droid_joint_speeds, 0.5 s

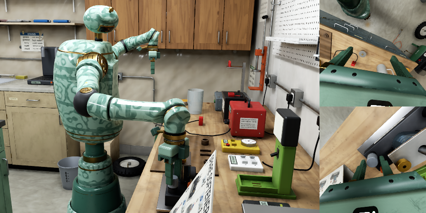R joints 13 75 -6 75 110 -108 56, 359 -636 99, 0 1 -100, 58 82 1, 40. L joints 135 79 -107 130 157 -129 98, 309 341 310, 0 0 -100, 0 100 0, 110. Torso joints 414. Base. Camera 276 -1489 542, 4 97 -24, 100 -4 1

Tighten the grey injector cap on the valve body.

[-0.02, -0.13, 0.20, 0.01, -0.08, -0.20, -1.89, 0.64, 0.00, 0.00, 0.00, 0.00, 0.00, 0.00, 0.00, 0.00, 0.000, 0.000, 0.000, 0.000]
